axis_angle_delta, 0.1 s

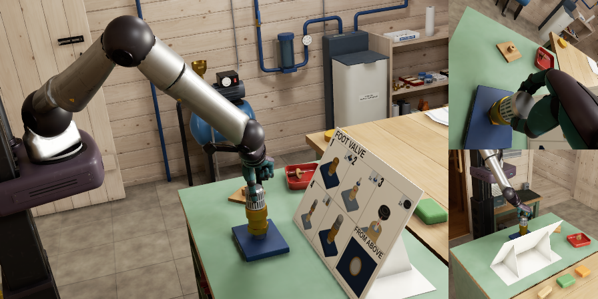R 489 -150 159, 0 0 -100, 54 84 0, 41, tips 14 18 124, 24 74 125, 6 74 125, -10 41 57, -21 41 52. Camera -14 -1261 805, 33 86 -39, 91 -40 -12

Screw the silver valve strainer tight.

position: 0.0 0.1 0.1; rotation: 0.00 0.00 -1.00 34.5; gripper: 2.7; thumb: 0.5 4.0 -1.3; index: -0.2 -2.1 -0.6; middle: -0.1 -2.0 -0.7; ring: 0.0 0.1 -0.1; little: 0.0 0.0 0.0
